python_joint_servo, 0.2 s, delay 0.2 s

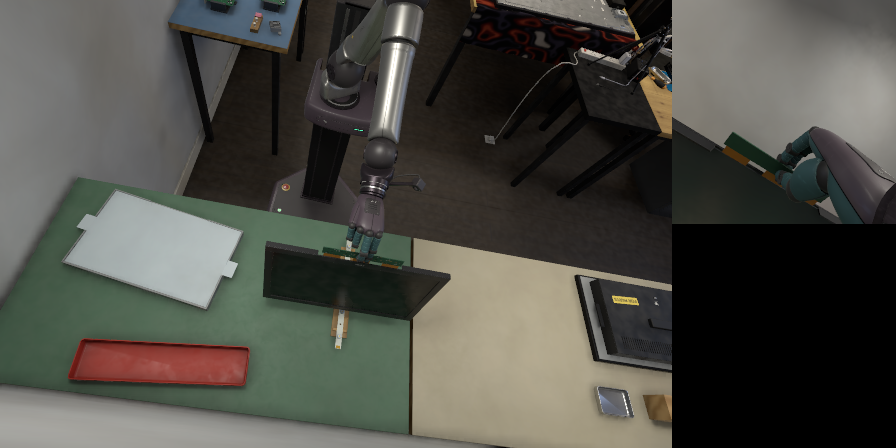R joints -38 26 -26 104 34 -18 -17, 673 134 1209, 55 -1 -84, 84 -1 55, 0, tips 15 43 122, 24 52 125, 6 53 125, -10 43 56, -22 42 51. Torso joints 799. Base. Camera 998 1 1922, -48 7 -87, -16 97 16
arm.servo_j([-0.662, 0.456, -0.462, 1.807, 0.588, -0.308, -0.297])
arm.gripper.move(0.000)
arm.move_thumb(0.015, 0.043, 0.122)
arm.move_index(0.024, 0.052, 0.125)
arm.move_middle(0.006, 0.053, 0.125)
arm.move_ring(-0.010, 0.043, 0.056)
arm.move_little(-0.022, 0.042, 0.051)
torso.move(0.799)
base.move(0.000, 0.000, 0.000)

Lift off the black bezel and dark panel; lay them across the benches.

arm.servo_j([-1.167, 0.698, -0.895, 1.643, 1.183, -0.151, -0.549])
arm.move_thumb(0.024, 0.086, 0.093)
arm.move_index(0.016, 0.022, 0.107)
arm.move_middle(0.004, 0.027, 0.106)
